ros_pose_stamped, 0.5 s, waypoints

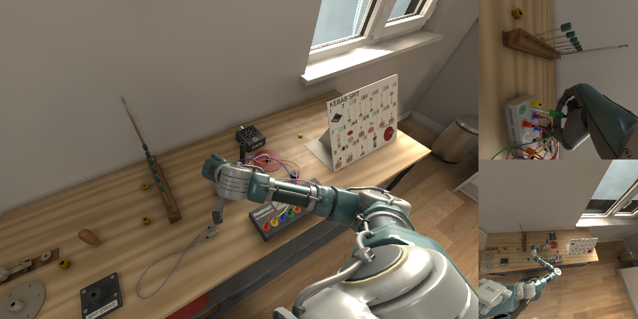R 523 -218 165, 34 -53 -78, 84 55 -1, 2, tips 18 34 107, 20 56 108, 6 45 62, -10 43 55, -22 42 51. Base. Camera 120 -44 740, 57 -33 -76, -51 -86 0
pose: {position: {x: 0.5226, y: -0.2176, z: 0.1653}, orientation: {x: 0.446, y: 0.830, z: -0.162, w: 0.293}}
gripper: {position: 0.0016}
thumb: {thumb_x: 0.0175, thumb_y: 0.0339, thumb_z: 0.1067}
index: {index_x: 0.0204, index_y: 0.0558, index_z: 0.1085}
middle: {middle_x: 0.0064, middle_y: 0.0451, middle_z: 0.0620}
ring: {ring_x: -0.0101, ring_y: 0.0433, ring_z: 0.0555}
little: {little_x: -0.0218, little_y: 0.0418, little_z: 0.0507}
base: {forward: 0.0000, left: 0.0000, turn_left: 0.000}

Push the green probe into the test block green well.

pose: {position: {x: 0.5480, y: -0.2362, z: 0.1479}, orientation: {x: 0.352, y: 0.836, z: -0.166, w: 0.388}}
gripper: {position: 0.0003}
thumb: {thumb_x: 0.0185, thumb_y: 0.0419, thumb_z: 0.1026}
index: {index_x: 0.0200, index_y: 0.0478, index_z: 0.1035}
middle: {middle_x: 0.0064, middle_y: 0.0451, middle_z: 0.0629}
ring: {ring_x: -0.0102, ring_y: 0.0436, ring_z: 0.0553}
little: {little_x: -0.0211, little_y: 0.0410, little_z: 0.0514}
base: {forward: -0.0001, left: 0.0001, turn_left: 0.000}
